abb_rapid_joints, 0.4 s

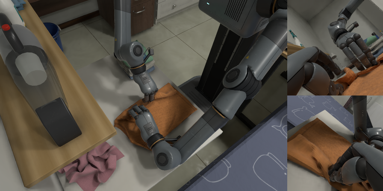R joints 84 43 -112 84 -35 25 108, 509 25 760, 0 0 -100, 5 100 0, 0, tips 16 44 124, 24 51 125, 6 50 125, -13 48 121. L joints 59 24 -116 21 36 92 49, 604 81 781, -6 -79 -61, 3 61 -79, 21, tips 17 -28 124, 25 -65 125, 6 -66 124, -14 -66 121. Torso joints 584. Base. Camera 827 425 1496, -33 -47 -82, -81 58 0
T_ROB_R: MoveAbsJ [83.5,43.0,-112.1,84.3,-34.7,25.5,108.0], vmax, fine, tool0;
T_ROB_R: g_MoveTo 0.0;
T_ROB_R: Set_thumb [15.6,43.9,124.1];
T_ROB_R: Set_index [23.8,50.9,125.1];
T_ROB_R: Set_middle [5.6,49.7,124.8];
T_ROB_R: Set_ring [-12.6,47.8,121.0];
T_ROB_L: MoveAbsJ [58.5,24.4,-115.9,20.9,36.4,92.3,48.9], vmax, fine, tool0;
T_ROB_L: g_MoveTo 20.8;
T_ROB_L: Set_thumb [16.7,-28.1,123.6];
T_ROB_L: Set_index [25.1,-65.0,124.9];
T_ROB_L: Set_middle [5.6,-65.7,124.4];
T_ROB_L: Set_ring [-14.3,-65.9,121.1];
Set_torso [584.1];
Set_base [0.0,0.0,0.0];

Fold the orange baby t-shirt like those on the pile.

T_ROB_R: MoveAbsJ [83.2,42.7,-112.0,83.9,-34.6,25.5,107.7], vmax, fine, tool0;
T_ROB_R: Set_thumb [19.3,63.6,116.1];
T_ROB_R: Set_index [22.9,38.8,120.3];
T_ROB_R: Set_middle [5.6,44.3,121.3];
T_ROB_R: Set_ring [-13.1,48.4,120.9];
T_ROB_L: MoveAbsJ [58.4,24.8,-116.5,19.9,36.2,93.6,49.3], vmax, fine, tool0;
T_ROB_L: g_MoveTo 24.8;
T_ROB_L: Set_thumb [16.7,-26.5,123.6];
T_ROB_L: Set_index [25.1,-66.5,124.9];
T_ROB_L: Set_middle [5.6,-67.2,124.4];
T_ROB_L: Set_ring [-14.3,-67.5,121.1];
